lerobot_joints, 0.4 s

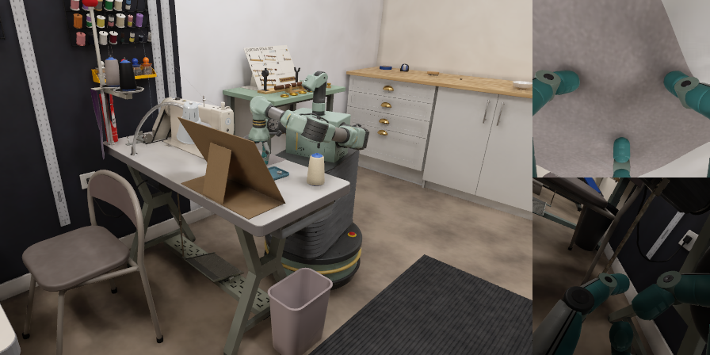R joints 13 60 -86 110 70 136 -14, 348 -456 456, 82 -57 3, -57 -82 2, 9, tips 0 0 147, 16 9 108, -16 9 108. L joints 107 -5 -78 91 -115 123 128, 372 -117 775, 0 -1 -100, 32 95 -1, 84, tips 0 50 146, 44 -24 146, -44 -25 146. Torso joints 20. Base. Camera 1755 817 1384, -77 -50 -39, -55 84 1
{"right_j1.pos": 13.3, "right_j2.pos": 59.5, "right_j3.pos": -86.3, "right_j4.pos": 110.1, "right_j5.pos": 70.1, "right_j6.pos": 136.4, "right_j7.pos": -14.1, "right_grip.pos": 6, "right_thumb_x.pos": 0.0, "right_thumb_y.pos": 0.0, "right_thumb_z.pos": 146.6, "right_index_x.pos": 16.4, "right_index_y.pos": 9.3, "right_index_z.pos": 107.8, "right_middle_x.pos": -16.0, "right_middle_y.pos": 9.2, "right_middle_z.pos": 108.0, "left_j1.pos": 107.3, "left_j2.pos": -4.5, "left_j3.pos": -78.3, "left_j4.pos": 91.4, "left_j5.pos": -115.1, "left_j6.pos": 122.9, "left_j7.pos": 127.9, "left_grip.pos": 59, "left_thumb_x.pos": 0.0, "left_thumb_y.pos": 50.4, "left_thumb_z.pos": 146.4, "left_index_x.pos": 43.5, "left_index_y.pos": -24.3, "left_index_z.pos": 146.2, "left_middle_x.pos": -43.9, "left_middle_y.pos": -24.7, "left_middle_z.pos": 146.3, "t1.pos": 19.9, "forward.pos": 0.0, "left.pos": 0.0, "turn_left.pos": 0.0}

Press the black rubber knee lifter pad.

{"right_j1.pos": 14.2, "right_j2.pos": 61.1, "right_j3.pos": -88.3, "right_j4.pos": 110.7, "right_j5.pos": 71.6, "right_j6.pos": 134.8, "right_j7.pos": -10.0, "right_grip.pos": 8, "right_thumb_x.pos": 0.0, "right_thumb_y.pos": -0.4, "right_thumb_z.pos": 146.4, "right_index_x.pos": 16.1, "right_index_y.pos": 15.5, "right_index_z.pos": 108.5, "right_middle_x.pos": -16.1, "right_middle_y.pos": 9.3, "right_middle_z.pos": 107.9, "left_j1.pos": 107.4, "left_j2.pos": -7.8, "left_j3.pos": -78.4, "left_j4.pos": 88.7, "left_j5.pos": -115.3, "left_j6.pos": 122.8, "left_j7.pos": 129.5, "left_grip.pos": 60, "left_thumb_x.pos": 0.0, "left_thumb_y.pos": 50.6, "left_thumb_z.pos": 146.4, "left_index_x.pos": 43.1, "left_index_y.pos": -24.3, "left_index_z.pos": 147.3, "left_middle_x.pos": -43.8, "left_middle_y.pos": -25.3, "left_middle_z.pos": 147.1, "t1.pos": 19.8, "forward.pos": 0.0, "left.pos": 0.1, "turn_left.pos": 0.0}
